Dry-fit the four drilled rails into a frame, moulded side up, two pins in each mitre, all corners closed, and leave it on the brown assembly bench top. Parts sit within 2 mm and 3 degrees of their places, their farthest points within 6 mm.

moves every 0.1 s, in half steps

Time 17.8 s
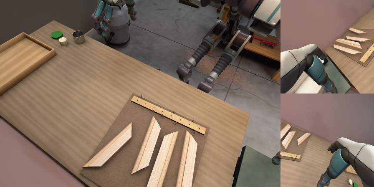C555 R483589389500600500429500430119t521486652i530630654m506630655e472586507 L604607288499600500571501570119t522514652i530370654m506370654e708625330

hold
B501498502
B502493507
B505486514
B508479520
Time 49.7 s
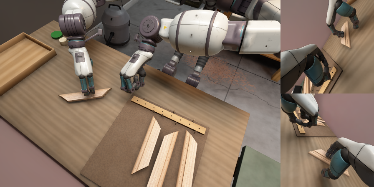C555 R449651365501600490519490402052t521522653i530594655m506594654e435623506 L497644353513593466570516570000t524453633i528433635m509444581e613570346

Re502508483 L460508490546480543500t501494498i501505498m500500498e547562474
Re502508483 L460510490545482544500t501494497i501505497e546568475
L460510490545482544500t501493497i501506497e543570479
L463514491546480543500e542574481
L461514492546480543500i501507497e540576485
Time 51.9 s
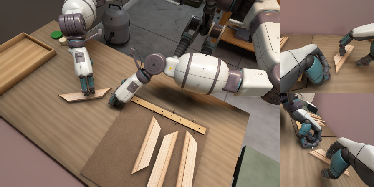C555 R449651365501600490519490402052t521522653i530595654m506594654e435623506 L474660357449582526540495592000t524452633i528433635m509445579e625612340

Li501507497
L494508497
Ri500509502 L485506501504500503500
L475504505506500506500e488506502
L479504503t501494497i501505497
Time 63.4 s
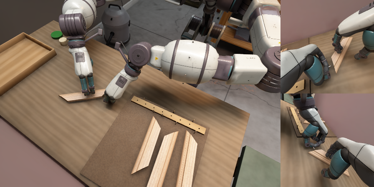C555 R449651365501600490519490402052t521522653i529594655m506595655e435623506 L473658357481596520549491587000t525451633i529434636m509444578e609596343

L494502494490510469500t502485491i502514492
Rm500501501 L493510495495506482500t502486491i498512492
L492514498t503490493i496508495m500499499e483488507
Lt504493496i499506497e496494502
Ri500506501
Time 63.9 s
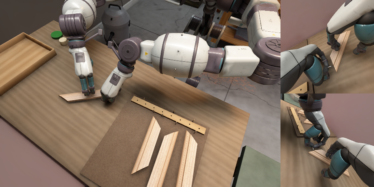C555 R449651365501599490519490402052t521522653i529594655m506594655e435623506 L473659357496599516552488585000t522451633i530435636m509444578e602591345

L495508496
Rm500501501 Lt503492495m500500501
Ri501506501
hold
hold
L488504500
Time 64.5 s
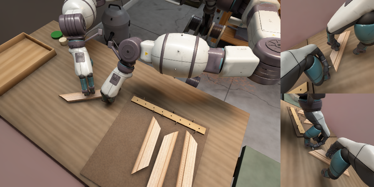C555 R449651365501599490519490402052t521522653i530594655m506595655e435623506 L473659357496599516552488585000t524451633i528435636m509444578e602591345

L484502504
L486502503
hold
Rm499500501
hold
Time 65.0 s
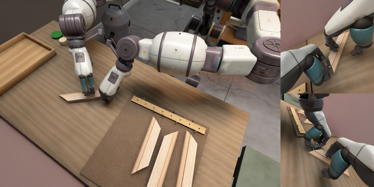C555 R449651365501599490519490402052t521522653i529594655m506595655e435623506 L471658358496599516552488585000t524451633i528435636m509444578e600591346

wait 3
Ri502506501
L493508495
hold
Rm499500501 L492506498
hold
L492506498
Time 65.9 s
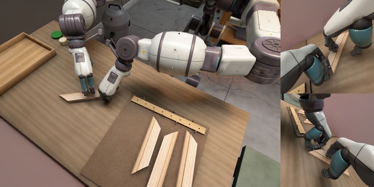C555 R449651365501599490519490402052t521522653i530594655m506595654e435623506 L471658358496599516552488585000t524451633i528435636m509444578e600591346

hold
Rm499500501 L494506497
Lt503490495i501507496
Ri501506501 L495508498t503491495i501506496
Lt503490494i501508495
L493506499t504488493i502509494
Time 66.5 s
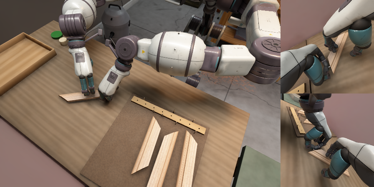C555 R449651365501600490519490402052t521522653i530594654m505594654e435623506 L471658359496599516552488585000t524451633i528434636m509444578e599591346

L492506498t504487492i502511493
Rm500500501 Lt505485491i503513492
Lt505484490i503514491
hold
Ri501507501
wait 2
L491506496
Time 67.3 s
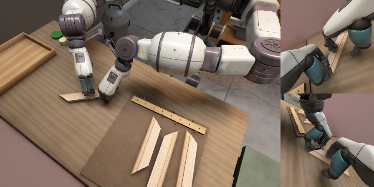C555 R449651365501600490519490402052t521522653i530594654m506594654e435623506 L470658358496599516552488585000t524451633i528434636m509444578e599591346

L490506494
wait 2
Ri502507502
hold
Rm500500502
hold
Ri501507501
L492506498
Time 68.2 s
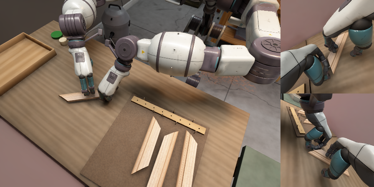C555 R449651365501600490519490402052t521522653i530594655m506595655e435623506 L470658358496599516552488585000t524451633i528434636m509444578e599591347

L493506499
Rm500500501
Rm500500501 L495506498
hold
hold
